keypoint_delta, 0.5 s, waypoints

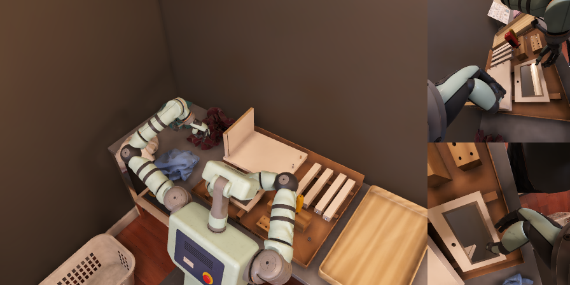R -50 1253 965, 26 50 83, -16 86 -48, 35, tips 12 15 104, 18 63 105, 3 63 105. L -148 1049 1122, -1 100 0, -99 -1 10, 0, tips 18 -37 67, 15 -40 105, 5 -37 62. Base. Camera 1373, -6 69 72, 100 9 0

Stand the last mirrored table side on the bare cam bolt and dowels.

R498540509495496503497504498t498500500m500501500 L500500500t500500500i500501500m500500500 B500500500
